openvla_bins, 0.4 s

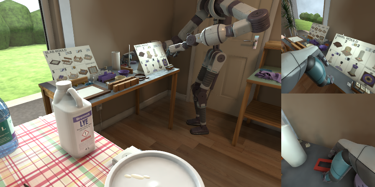R -178 -331 2092, -27 93 -24, -91 -16 38, 43, tips 21 15 153, 21 102 155, 9 54 93. L 272 -333 1667, -11 45 89, 99 -4 14, 25, tips 22 -26 153, 22 -89 155, 9 -54 93. Base. Camera 1304, 1 -92 -40

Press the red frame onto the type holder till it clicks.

128 129 128 128 128 128 68 128 132 128 129 122 128 128 128 128 128 128 128 128 128 128 54 128 128 128 128 128 128 128 128 128 128 128 128
